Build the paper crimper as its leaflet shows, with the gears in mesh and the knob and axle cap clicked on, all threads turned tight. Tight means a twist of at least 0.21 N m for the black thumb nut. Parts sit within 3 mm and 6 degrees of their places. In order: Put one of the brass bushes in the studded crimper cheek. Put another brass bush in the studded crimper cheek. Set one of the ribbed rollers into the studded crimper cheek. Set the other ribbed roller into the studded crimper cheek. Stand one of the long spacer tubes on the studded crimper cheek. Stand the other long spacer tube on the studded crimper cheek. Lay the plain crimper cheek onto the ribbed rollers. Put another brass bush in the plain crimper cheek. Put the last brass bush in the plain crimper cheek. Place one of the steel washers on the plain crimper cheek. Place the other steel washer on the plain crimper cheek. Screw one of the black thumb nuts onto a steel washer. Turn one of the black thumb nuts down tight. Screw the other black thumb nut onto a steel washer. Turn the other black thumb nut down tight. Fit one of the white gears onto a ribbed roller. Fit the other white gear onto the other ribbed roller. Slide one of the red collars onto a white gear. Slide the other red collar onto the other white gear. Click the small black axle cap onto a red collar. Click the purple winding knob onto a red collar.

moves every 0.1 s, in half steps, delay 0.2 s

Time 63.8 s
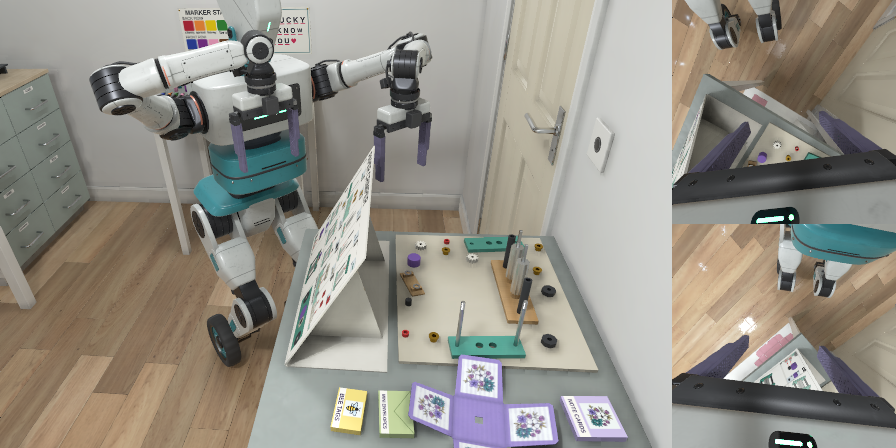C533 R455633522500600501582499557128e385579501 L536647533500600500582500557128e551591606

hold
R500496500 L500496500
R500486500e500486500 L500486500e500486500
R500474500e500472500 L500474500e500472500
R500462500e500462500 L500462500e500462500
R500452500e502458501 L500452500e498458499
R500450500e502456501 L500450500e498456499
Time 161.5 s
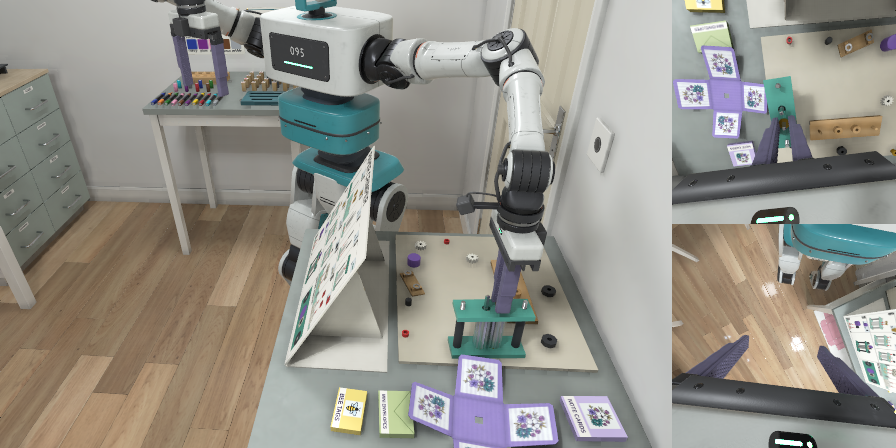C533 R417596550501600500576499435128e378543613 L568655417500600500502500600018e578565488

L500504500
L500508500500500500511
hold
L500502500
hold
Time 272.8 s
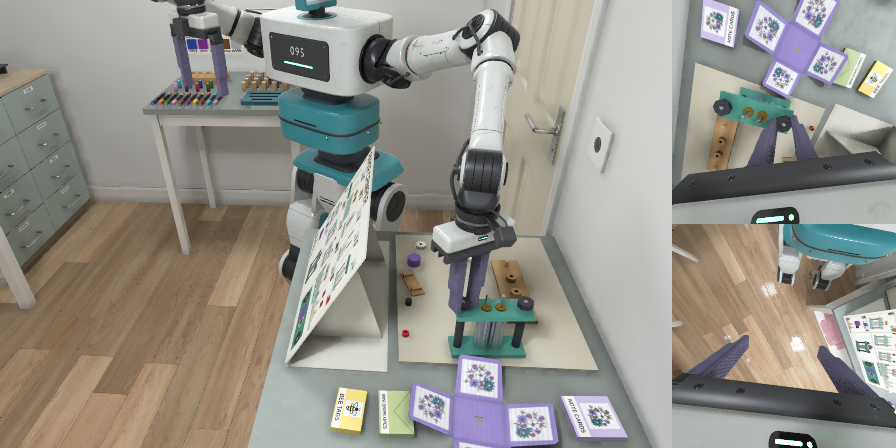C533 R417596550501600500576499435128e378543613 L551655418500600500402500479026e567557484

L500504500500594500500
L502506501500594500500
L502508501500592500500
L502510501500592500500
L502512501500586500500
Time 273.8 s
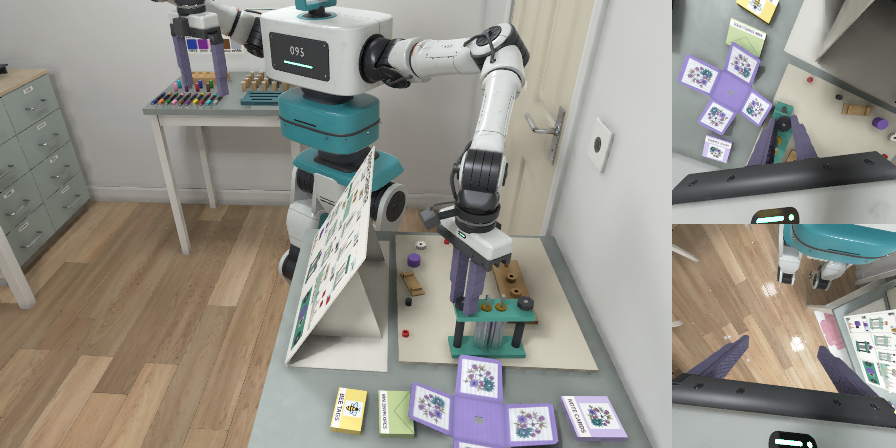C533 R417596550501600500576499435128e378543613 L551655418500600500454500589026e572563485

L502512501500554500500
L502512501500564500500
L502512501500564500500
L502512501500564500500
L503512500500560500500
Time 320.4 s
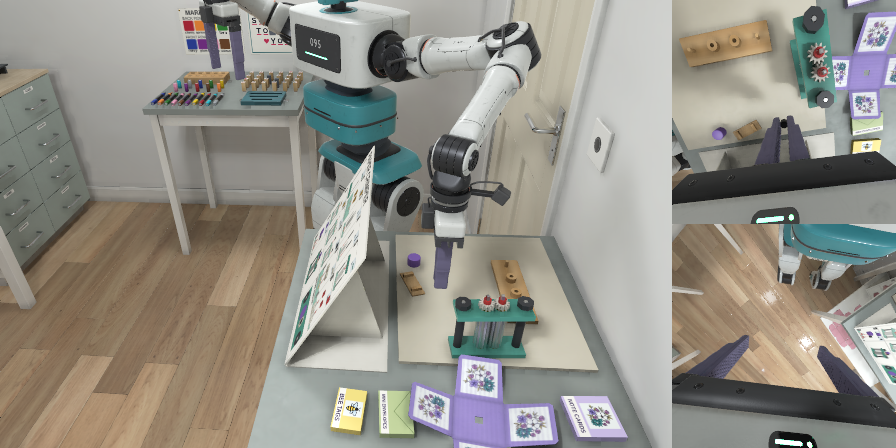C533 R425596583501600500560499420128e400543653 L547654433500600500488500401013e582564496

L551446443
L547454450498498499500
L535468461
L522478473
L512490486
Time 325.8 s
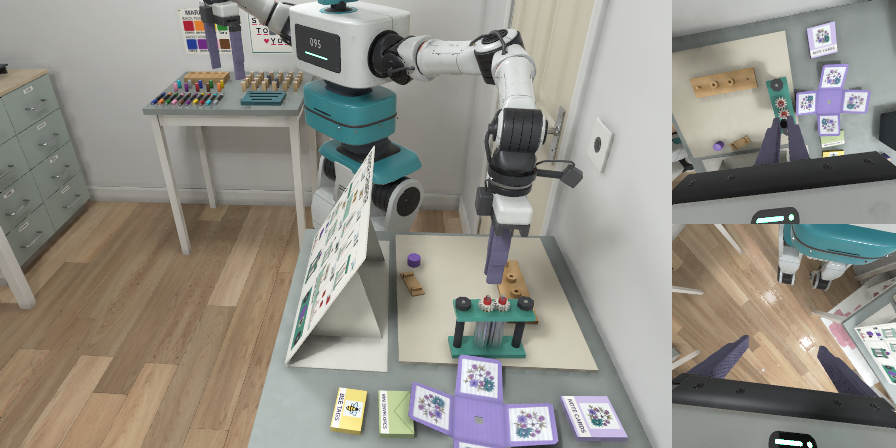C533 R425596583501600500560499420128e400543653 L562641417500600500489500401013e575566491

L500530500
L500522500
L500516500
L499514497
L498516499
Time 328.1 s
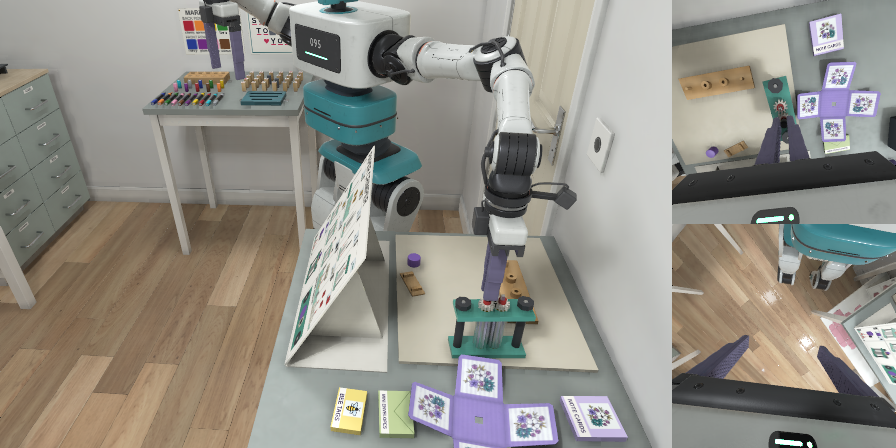C533 R425596583501600500560499420128e400543653 L562648417500600499489499401013e575569491

L500492500e501502498
L500482500
L500478500
L502480501
L500498500
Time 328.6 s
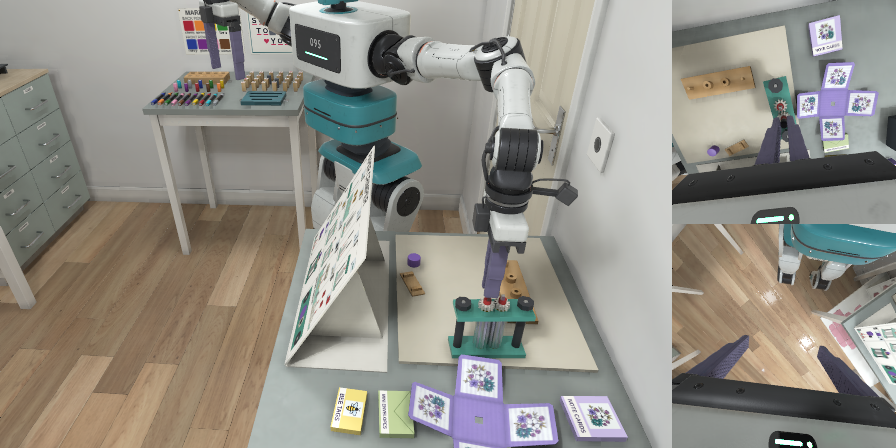C533 R425596583501600500560499420128e400543653 L562645417500600499489499401013e576568491

L500516500
L500522500
L500516500
L500512500
L498514499
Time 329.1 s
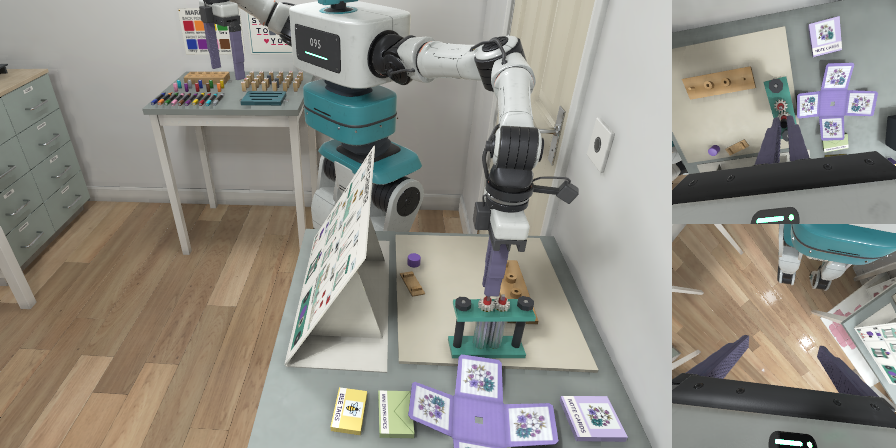C533 R425596583501600500560499420128e400543653 L562647417500600500489500401013e576569491

L498516499
L500516500
L500514500
L502518501
L502520501
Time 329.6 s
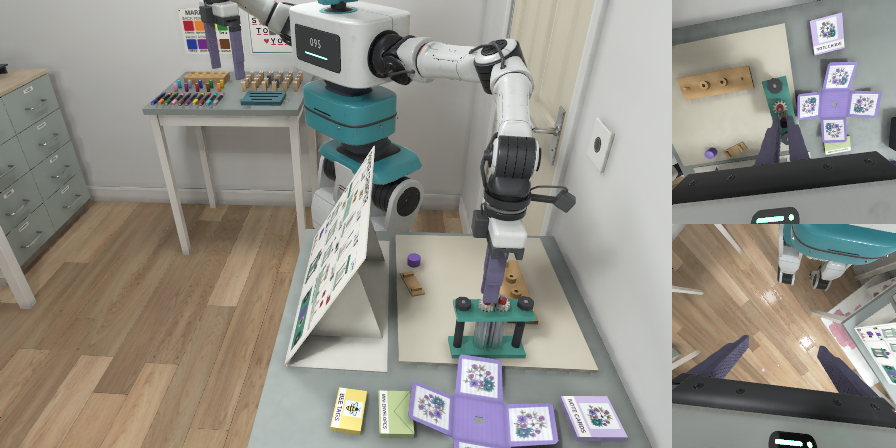C533 R424596583501600500560499420128e400543653 L562650417500600499489499401013e575570490

hold
hold
hold
hold
L502512501
L502504501
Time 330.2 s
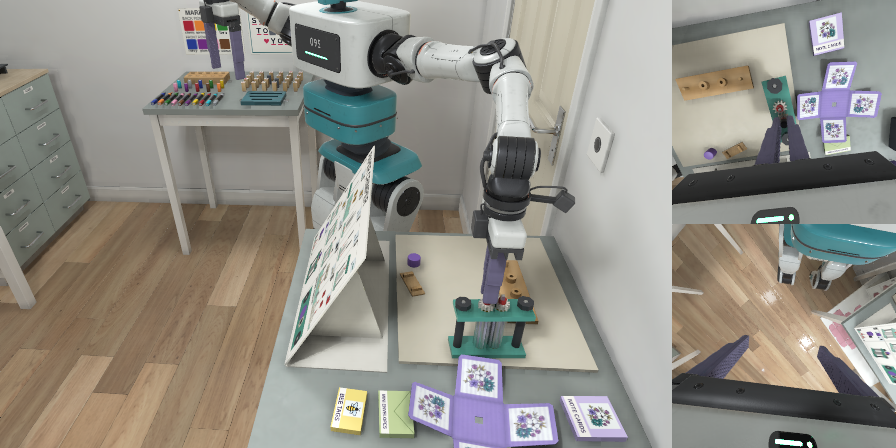C533 R424596584501600500560499420128e400543653 L562650417500600499489499401013e575570490

L502498501
L502492501
L500490500
hold
hold
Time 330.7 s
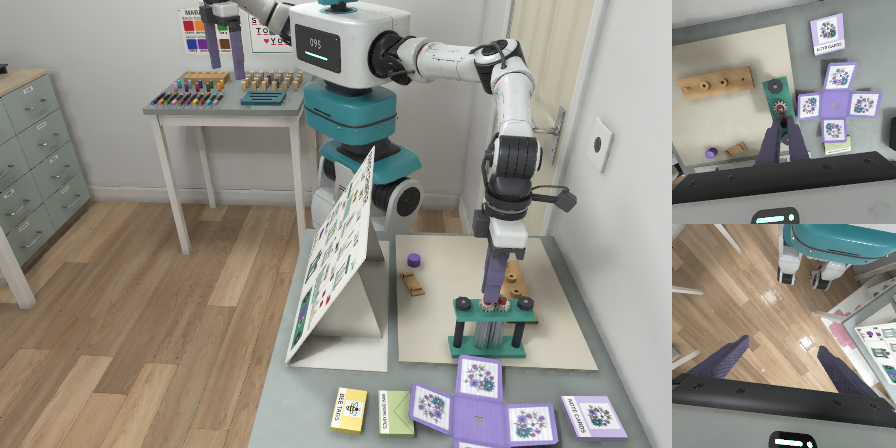C533 R425596583501600500560500420128e400543653 L562649417500600500489500401013e576570491

L500492500500500500510
hold
hold
L499494502
L499494502
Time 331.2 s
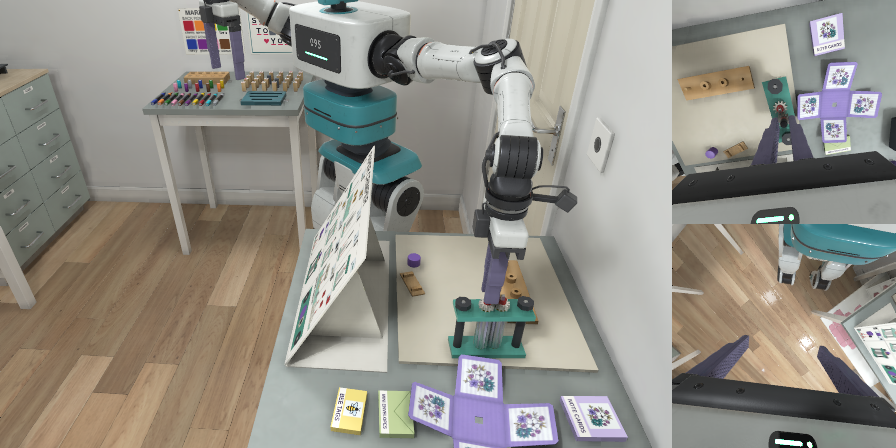C533 R425596583501600500560499420128e400543653 L562648417500600500489500401023e575569491

L500478504
L495468515
L489476530e527484518
L488486538e529476523
L484498550e530464530
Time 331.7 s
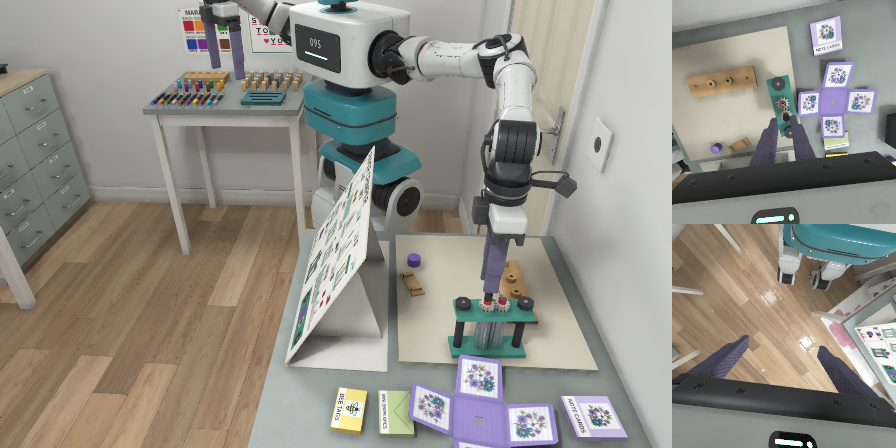C533 R425596583501600500560499420128e400543653 L560643422500600500489500401023e579567493

L477512569
L474524583502500501521
L473534590
L473542591
L470546592
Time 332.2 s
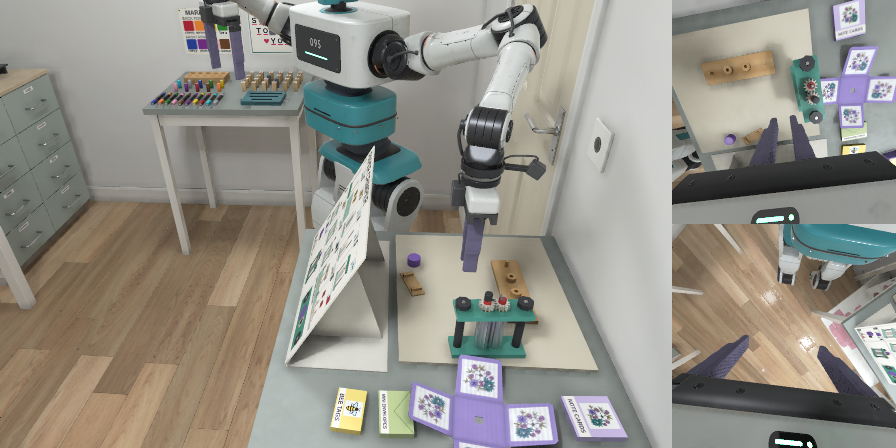C533 R425596583501600500560500420128e400543653 L554648442500600499489499401023e586555503

L471548590
L470550588
L472550589
L470552588
L472552584e490498493
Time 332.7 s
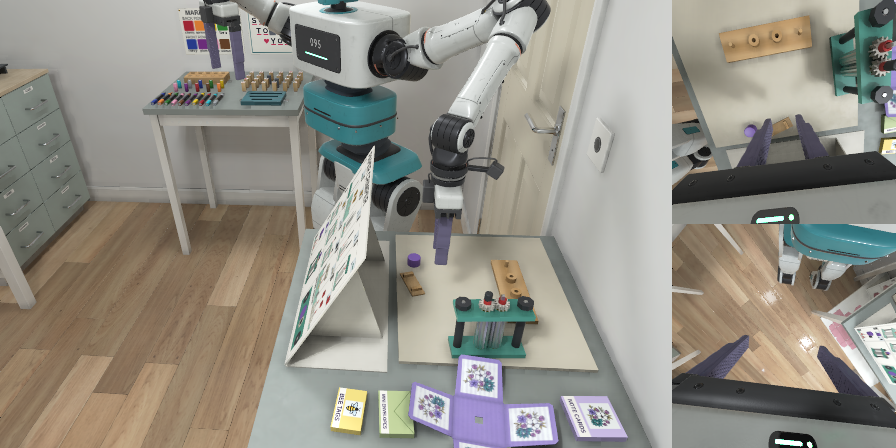C533 R425596583501600500560500420128e400543653 L546660464500600499489499401044e586547508

L474550579e490504488
L478544567e488508483
L485532548e489508486
L490520529e494508490
L495510515
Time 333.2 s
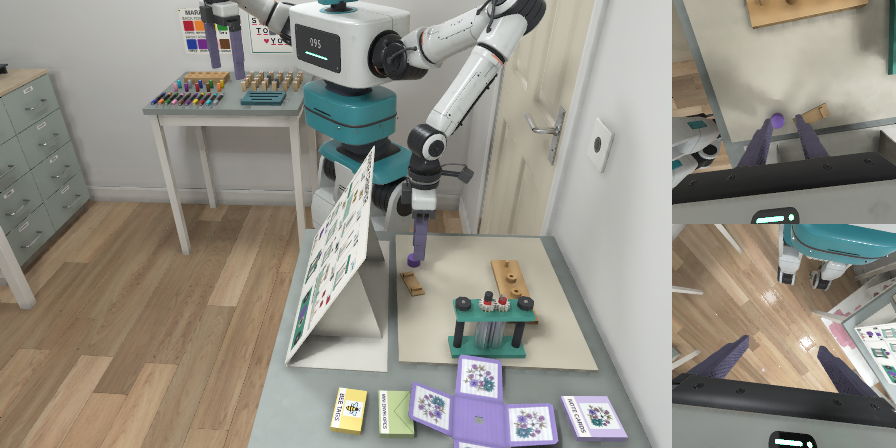C533 R425596583500600500560500420128e400543653 L540672483500600500489500401044e583547505

L497504505
hold
hold
L500500500
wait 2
L500514500
L503526499
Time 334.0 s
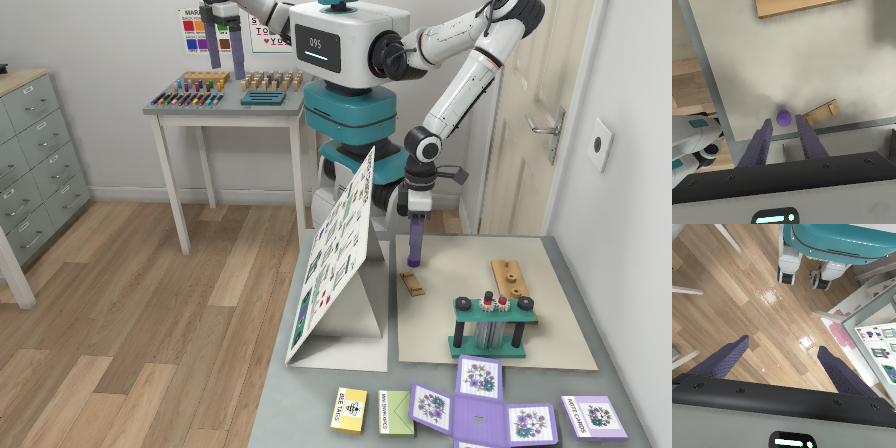C533 R425596583501600500560499420128e400543653 L539674485500600500489500401044e583548504

L503532499
L502530501
L500518500
L500508500
hold
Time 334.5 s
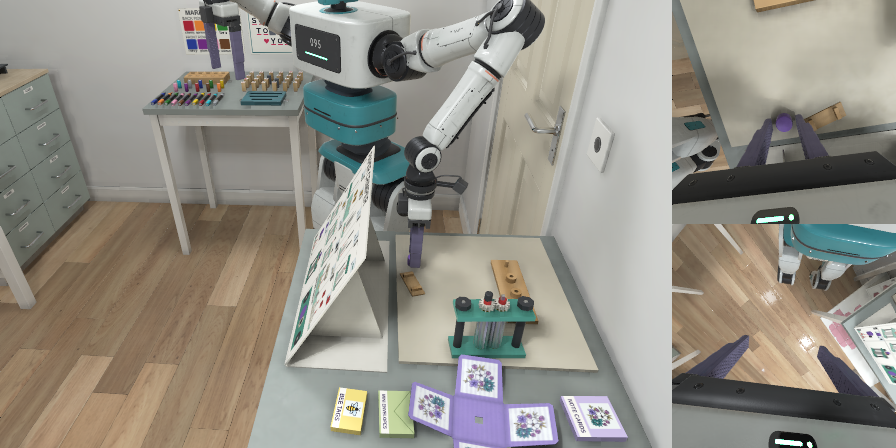C533 R425596583501600500560499420128e400543653 L540681485499600500489500401044e583553501

L500500500
hold
L500500500500500500477
hold
hold
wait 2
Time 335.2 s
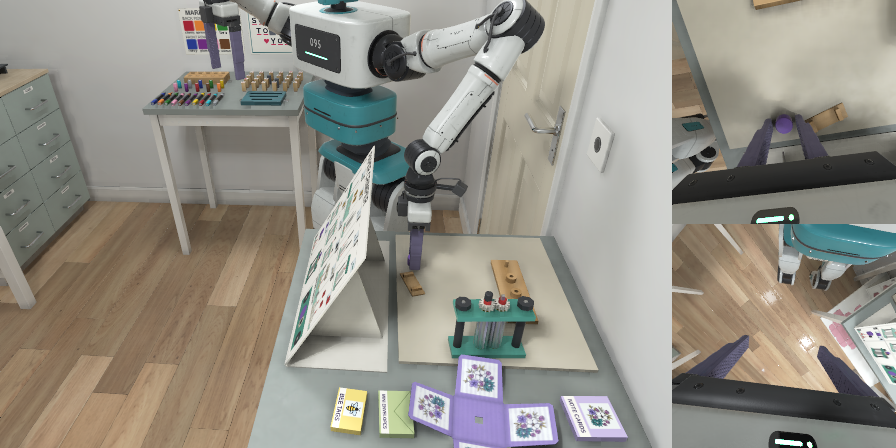C533 R425596583501600500560499420128e400543653 L540681485500600500489500401030e583554501

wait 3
L503478495
L507456486
L515442465500498500500
L524436443
L529434427500498500500
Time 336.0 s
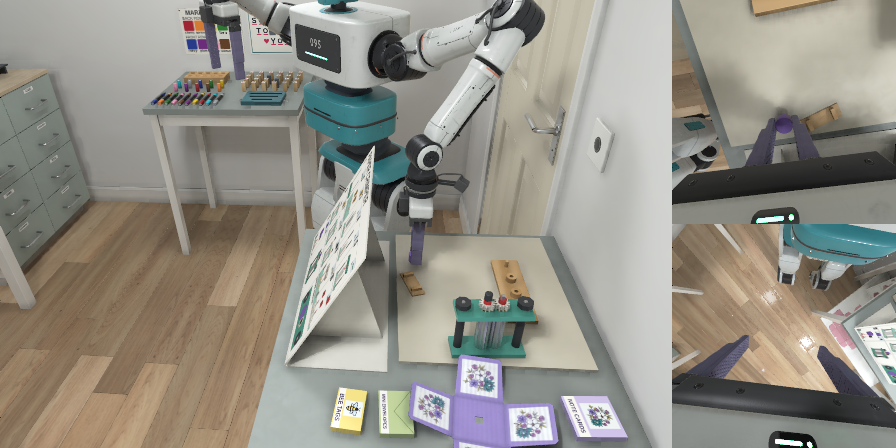C533 R425596583501600500560499420128e400543653 L541675482500600500489500401029e583548505

L532438422500496500500
L534442419
L536444415500498500500
L536448413499498497500
L536450413499496497500e504524487
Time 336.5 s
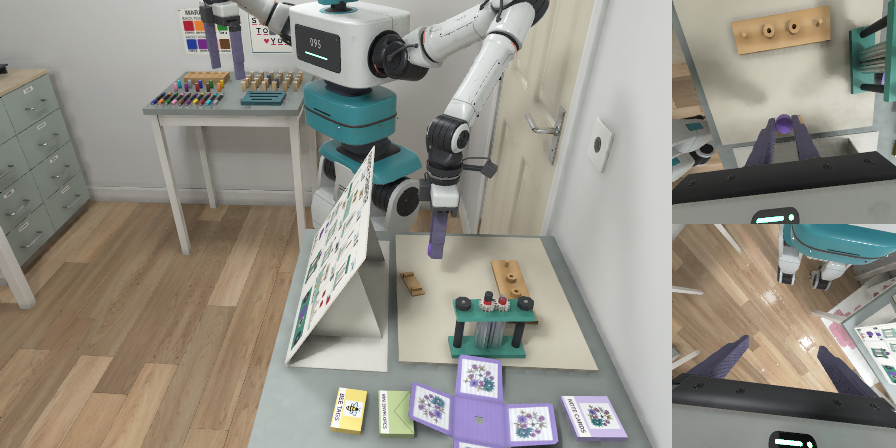C533 R425596583501600500560499420128e400543653 L549658462499600500492500400029e587546510

L536450415498496499500
L536452413498496499500
L537454411
L535454410498498499500
L534458419498496499500
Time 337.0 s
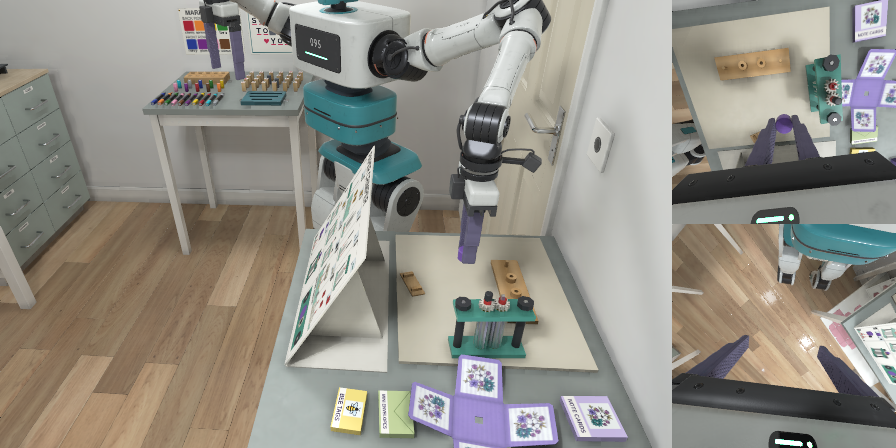C533 R425596583501600500560499420128e400543653 L560643436500600501495501400029e586554503

L531464428
L526474444498498499500
L520482459498498499500
L512488472
L503492486
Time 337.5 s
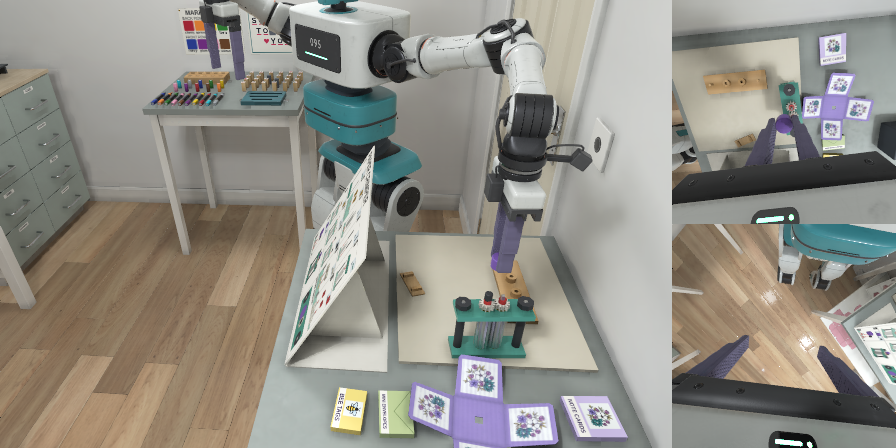C533 R425596583500600500560499420128e400543653 L567635420499600501497501400029e577563493

L501496494
hold
hold
hold
hold
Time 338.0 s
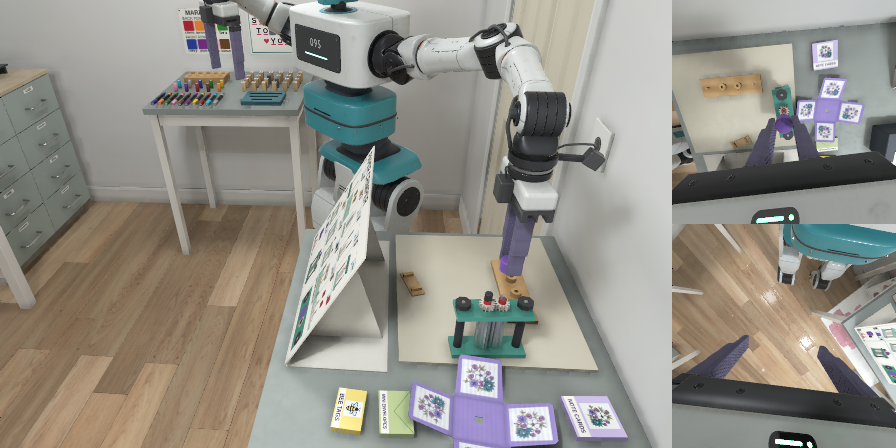C533 R425596583501600500560499420128e400543653 L568633417500600500497500400029e575563492

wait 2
L500518500
L500538500
L502548501
L500548500
L500540500
L500528500
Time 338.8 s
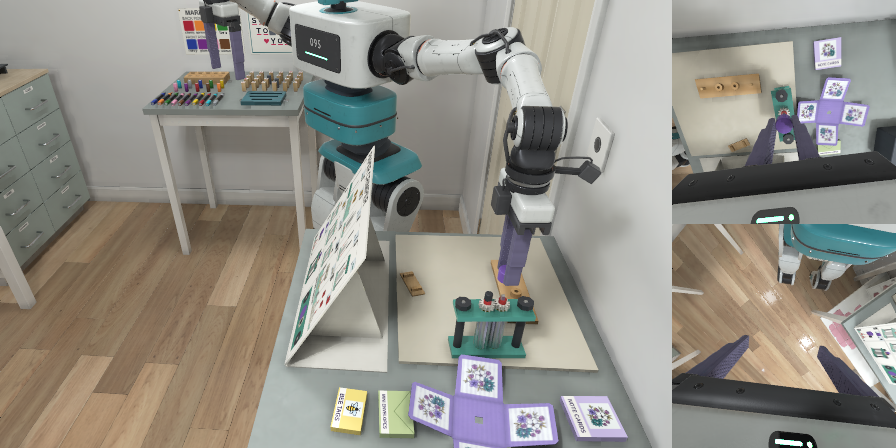C533 R425596583501600500560499420128e400543653 L569641418500600500497500400029e576567492

L500518500
L498514499
L499514497
L501514498
L502514501
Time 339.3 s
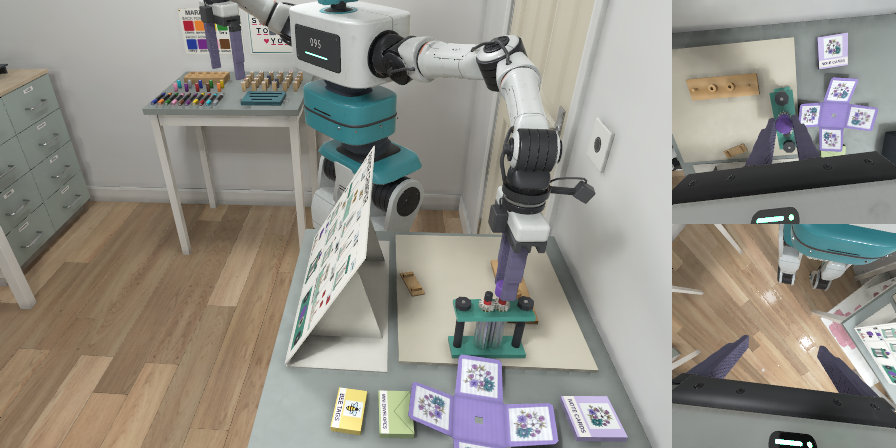C533 R425596583501600500560499420128e400543653 L568648417500600500497500400029e577569491

L500514500
L500518500
L502524501
hold
hold
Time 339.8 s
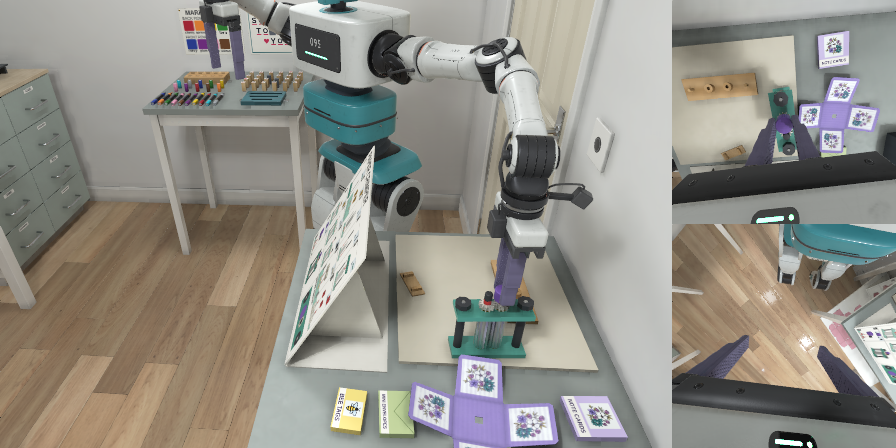C533 R424596584501600500560499420128e400543653 L568650417500600499497499400029e576570491

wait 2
L502518501
L502512501
L502506501
L502502501
L502496501
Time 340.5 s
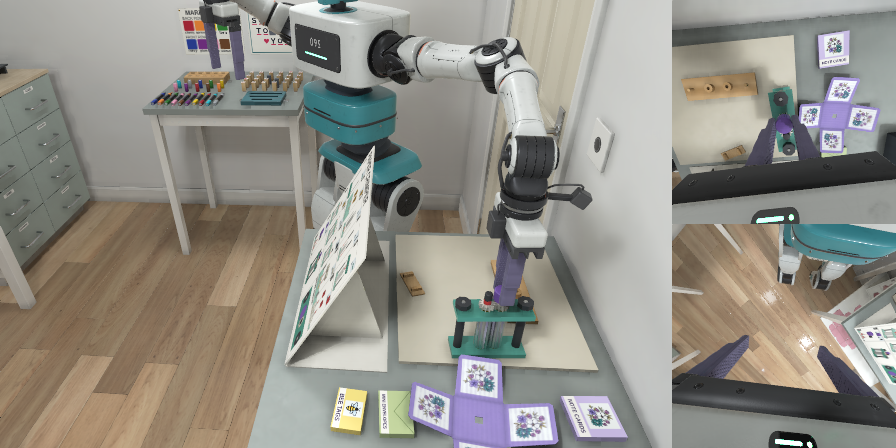C533 R424596583501600500560499420128e400543653 L568650417500600500497500400029e576570491

L502492501
L500490500
hold
hold
L500492500500500500510
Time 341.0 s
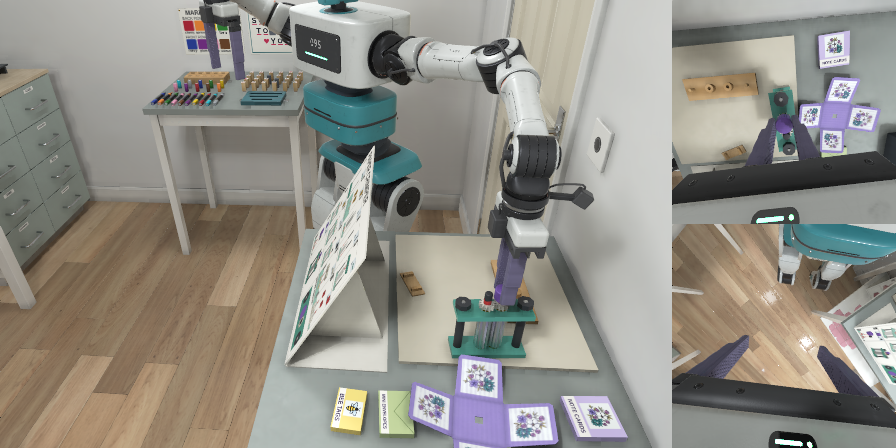C533 R425596583501600500560500420128e400543653 L568649417499600500497500400029e577570491

hold
hold
hold
L502494501
L502476501
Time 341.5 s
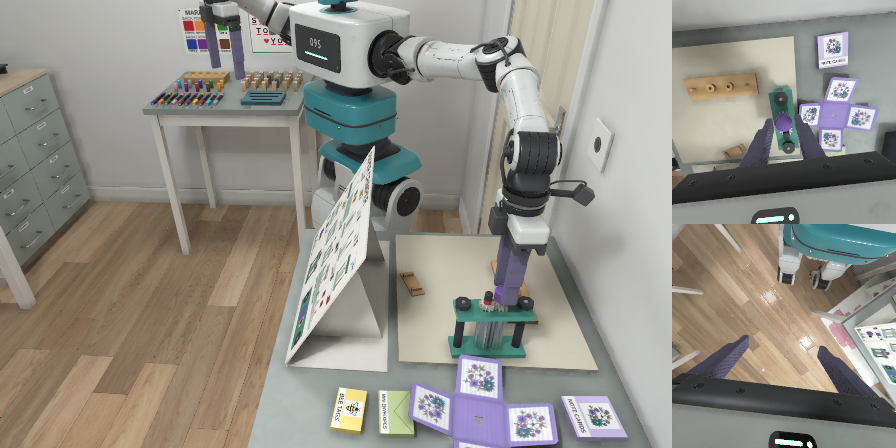C533 R425596583501600500560499420128e400543653 L568648417499600500497500400039e576569491

L500452504
L497432510
L494428521500500500531
L490432538e523446534
L489442553
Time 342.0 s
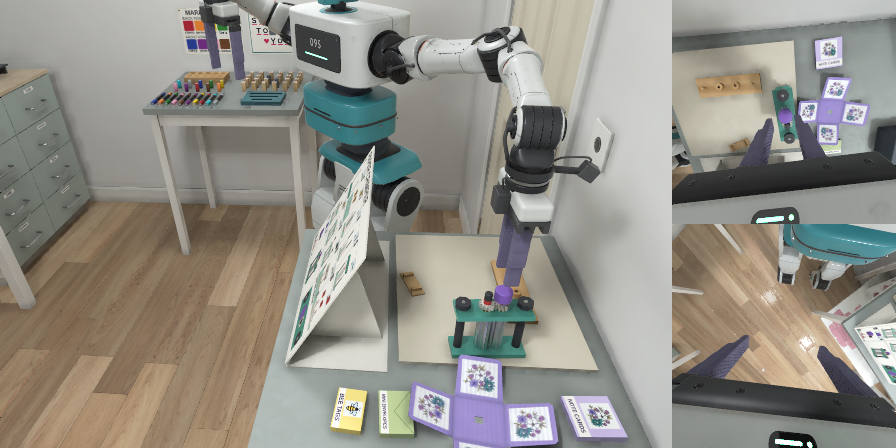C533 R424596583501600500560500420128e400543653 L568633421499600499497499400039e578563494

L489456562
L490472560
L491484545
L495492529
L496498516
